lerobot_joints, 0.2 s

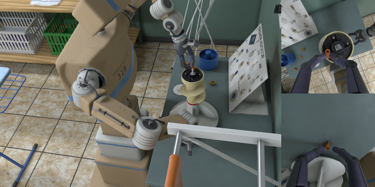R joints 82 28 -109 83 -54 7 -46, 401 -170 35, -6 30 -95, -98 -19 0, 22, tips 0 -19 146, 0 19 147. L joints 139 1 -109 102 -61 25 -94, 391 36 348, 30 -9 -95, -31 -95 -1, 5, tips 0 11 146, 0 -11 147. Torso joints 493. Base. Camera 542 -1032 1325, -25 65 -72, 97 23 -13
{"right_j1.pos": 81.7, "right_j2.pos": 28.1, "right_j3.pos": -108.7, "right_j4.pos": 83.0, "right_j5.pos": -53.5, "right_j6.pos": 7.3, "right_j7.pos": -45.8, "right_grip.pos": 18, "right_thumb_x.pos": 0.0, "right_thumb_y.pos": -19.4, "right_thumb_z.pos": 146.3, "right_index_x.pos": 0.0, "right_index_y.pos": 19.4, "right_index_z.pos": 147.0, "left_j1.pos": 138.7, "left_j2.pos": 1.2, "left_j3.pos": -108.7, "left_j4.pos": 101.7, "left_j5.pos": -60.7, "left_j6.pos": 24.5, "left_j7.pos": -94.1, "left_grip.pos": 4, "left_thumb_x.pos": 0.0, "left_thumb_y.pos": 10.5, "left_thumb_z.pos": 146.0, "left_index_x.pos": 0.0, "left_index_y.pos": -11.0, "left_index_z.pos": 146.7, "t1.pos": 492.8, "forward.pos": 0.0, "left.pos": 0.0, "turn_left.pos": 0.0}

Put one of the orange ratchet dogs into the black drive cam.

{"right_j1.pos": 80.5, "right_j2.pos": 27.6, "right_j3.pos": -109.1, "right_j4.pos": 81.5, "right_j5.pos": -52.5, "right_j6.pos": 7.0, "right_j7.pos": -46.8, "right_grip.pos": 15, "right_thumb_x.pos": 0.0, "right_thumb_y.pos": -16.4, "right_thumb_z.pos": 146.4, "right_index_x.pos": 0.0, "right_index_y.pos": 16.3, "right_index_z.pos": 147.0, "left_j1.pos": 138.8, "left_j2.pos": 1.3, "left_j3.pos": -108.6, "left_j4.pos": 101.9, "left_j5.pos": -60.7, "left_j6.pos": 24.5, "left_j7.pos": -94.0, "left_grip.pos": 9, "left_thumb_x.pos": 0.0, "left_thumb_y.pos": 14.1, "left_thumb_z.pos": 146.0, "left_index_x.pos": 0.0, "left_index_y.pos": -14.6, "left_index_z.pos": 146.7, "t1.pos": 492.8, "forward.pos": 0.0, "left.pos": 0.0, "turn_left.pos": 0.0}
